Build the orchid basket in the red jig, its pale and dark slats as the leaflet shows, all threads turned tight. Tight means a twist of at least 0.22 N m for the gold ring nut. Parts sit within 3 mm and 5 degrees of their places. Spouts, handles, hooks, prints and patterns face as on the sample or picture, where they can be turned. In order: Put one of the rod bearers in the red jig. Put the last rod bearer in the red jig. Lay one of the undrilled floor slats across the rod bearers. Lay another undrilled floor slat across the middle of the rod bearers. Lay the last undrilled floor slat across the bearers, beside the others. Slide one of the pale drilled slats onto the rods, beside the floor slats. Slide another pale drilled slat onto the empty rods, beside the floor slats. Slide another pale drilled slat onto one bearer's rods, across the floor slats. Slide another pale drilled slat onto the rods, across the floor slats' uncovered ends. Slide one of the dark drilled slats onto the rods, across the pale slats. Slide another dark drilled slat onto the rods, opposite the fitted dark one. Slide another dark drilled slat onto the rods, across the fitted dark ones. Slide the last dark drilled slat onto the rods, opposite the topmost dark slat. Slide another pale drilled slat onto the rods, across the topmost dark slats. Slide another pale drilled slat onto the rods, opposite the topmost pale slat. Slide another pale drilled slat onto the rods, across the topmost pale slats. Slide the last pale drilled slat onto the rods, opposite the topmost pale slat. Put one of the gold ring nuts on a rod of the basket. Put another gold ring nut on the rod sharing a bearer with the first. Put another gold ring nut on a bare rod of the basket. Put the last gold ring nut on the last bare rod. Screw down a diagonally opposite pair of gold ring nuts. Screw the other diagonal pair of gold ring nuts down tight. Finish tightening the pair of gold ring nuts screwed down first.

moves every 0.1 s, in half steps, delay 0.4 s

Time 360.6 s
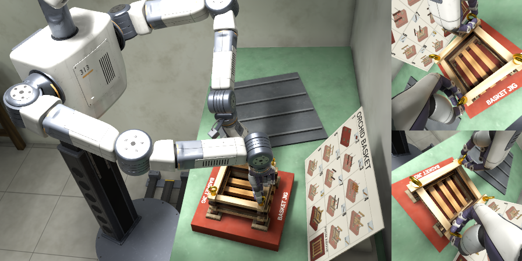C545 R518758430503589454507546589007t514536623i523552622m507563626r490543556l478542551e439691425 L498757479459588523416454530007t516465624i524440626m505447622r490457556l478458551e504659547

R500500500498480499500t501506498i500499500m500496498 L501502498502514501500t499492497
R498500499496462500500t500499500i500501500m500501500 L501502498501528503500t499493498i499505499m500498501
R498496499496450500500t500498500i500502500m500503500 L500502496499534502500i499504499r500501501
R498490496497448501500i500502500 L499502497499532502500t499490497i499505498
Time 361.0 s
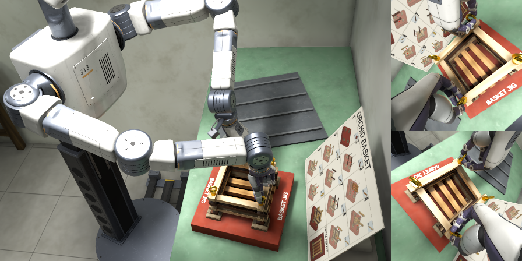C545 R518758430504589454507546589007t514536623i522553622m507563626r490543556l478542551e439691424 L498757479459588523417454530007t516465625i523440626m506447623r490457556l478458551e504659547

R498488496500450500500m500501500 L499502497500528500500t499490497i500504498
R497488494500454500500t499500500m500499500 L499502497500522500500t498490497r500499500
R497488494500458500500 L499502497500516500500t497488496i500505498m500501499
R500488493499460502500i500498499 L500502500501514503500t497485495i499507498m500502499
